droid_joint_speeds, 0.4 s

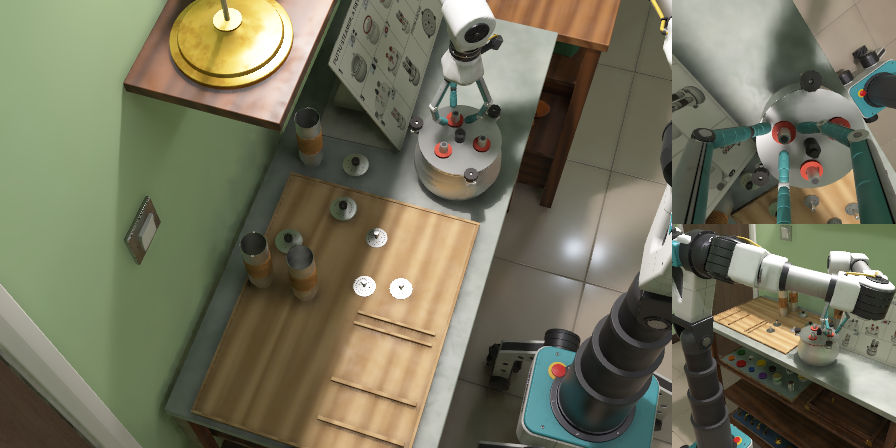R joints 62 70 -67 107 -100 88 103, 445 -322 143, 1 2 -100, -37 93 1, 40, tips 0 -27 200, 23 13 200, -23 13 199. Torso joints 443. Base. Camera 292 788 1747, 17 -44 -88, -96 -29 -4

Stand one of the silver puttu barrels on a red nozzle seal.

[0.32, -0.37, 0.00, -0.28, 0.03, 0.32, 0.19, 0.75, 0.000, -0.007, 0.000, 0.004, 0.002, 0.000, -0.007, 0.005, 0.000, 0.002, 0.000, 0.000, 0.000]
